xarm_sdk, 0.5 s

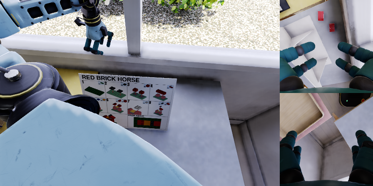R 260 -440 449, 0 0 -100, 0 100 0, 112, tips 19 -66 131, 19 66 131, -19 66 131, -19 -66 131. L 354 477 292, -1 0 -100, 97 25 -1, 37, tips 19 27 111, 19 -27 111, -19 -27 111, -19 26 111. Base. Head 40 60. Camera 103 43 722, 38 32 -87, 64 -77 0
right.set_servo_cartesian([259.6, -439.8, 449.1, 180.0, -0.1, 180.0])
right.set_gripper_position(850)
right.move_thumb(18.6, -65.9, 131.1)
right.move_index(18.6, 65.8, 131.2)
right.move_middle(-18.6, 65.8, 131.2)
right.move_ring(-18.6, -65.8, 131.2)
left.set_servo_cartesian([353.7, 476.6, 291.8, -179.7, 0.0, 104.5])
left.set_gripper_position(284)
left.move_thumb(18.6, 26.8, 111.3)
left.move_index(18.6, -26.7, 111.0)
left.move_middle(-18.6, -26.8, 111.1)
left.move_ring(-18.6, 26.4, 111.3)
base.move(0.0, 0.0, 0.0)
head.move(40.0, 60.1)

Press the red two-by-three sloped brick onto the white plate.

right.set_servo_cartesian([259.0, -439.8, 449.2, 180.0, -0.2, 180.0])
right.move_thumb(18.6, -65.8, 131.2)
right.move_index(18.6, 65.7, 131.2)
right.move_middle(-18.6, 65.7, 131.2)
right.move_ring(-18.6, -65.7, 131.2)
left.set_servo_cartesian([334.2, 491.6, 167.5, -179.9, 0.1, 104.5])
left.set_gripper_position(283)
left.move_thumb(18.6, 26.9, 111.4)
left.move_index(18.6, -27.3, 111.1)
left.move_middle(-18.6, -26.0, 110.7)
left.move_ring(-18.6, 25.8, 110.7)
base.move(0.1, 0.0, 0.0)
